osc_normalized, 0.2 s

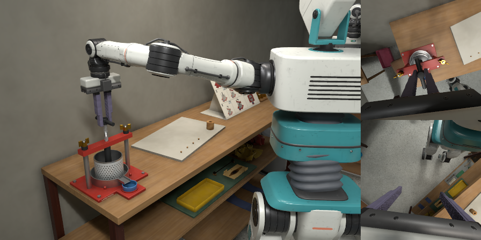R 351 -200 351, 0 0 -100, 0 100 0, 128. L 74 727 243, 0 0 -100, 70 -71 1, 23. Base. Camera -949 401 645, 93 5 -36, 6 -100 0

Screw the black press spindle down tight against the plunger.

[0.000, 0.000, 0.000, 0.000, 0.000, 0.000, -1.00, 0.001, -0.003, -0.001, 0.000, 0.000, -0.481, 1.00, 0.000, 0.000, 0.000]
